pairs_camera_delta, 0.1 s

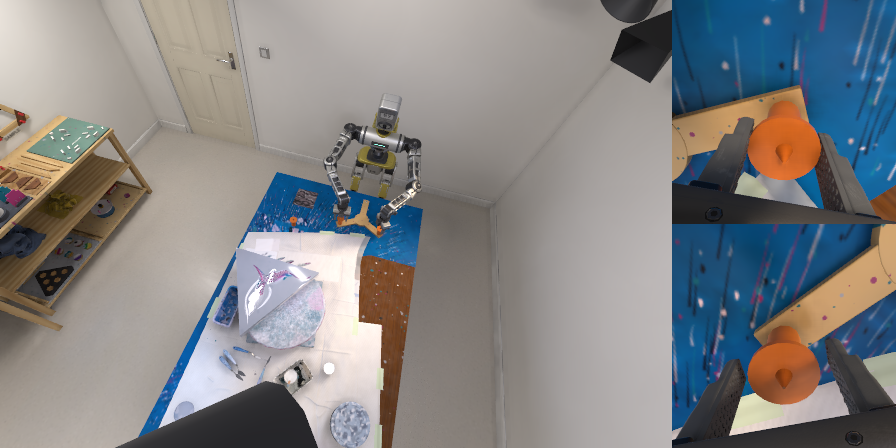R 31 -35 2020, -8 55 83, 99 16 -2, 66. L 294 35 1998, -8 55 83, 30 81 -51, 48. Base. Camera 2489, 7 -55 -83

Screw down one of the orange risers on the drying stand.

R: position x=+0 y=+0 z=+0 rotation rx=+0.6 ry=-3.1 rz=-4.3 grip=-33 | L: position x=+0 y=+1 z=+1 rotation rx=-0.2 ry=+0.0 rz=-0.1 grip=-10 | base forward=+0 left=+0 turn_left=+0.0
